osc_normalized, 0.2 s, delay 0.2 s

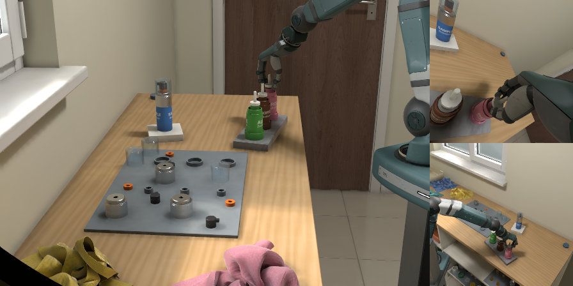R 195 -502 934, 0 0 -100, 23 -97 0, 21, tips 15 29 124, 24 64 125, 6 64 125. Base. Camera 1145 991 1411, -42 -83 -35, -89 46 -1

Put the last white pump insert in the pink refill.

[0.000, 0.000, -0.011, 0.000, 0.000, 0.000, 0.87, 0.000, 0.000, 0.000, 0.000, 0.000, 0.000, 0.000, 0.000, 0.000, 0.000, 0.000, 0.000]
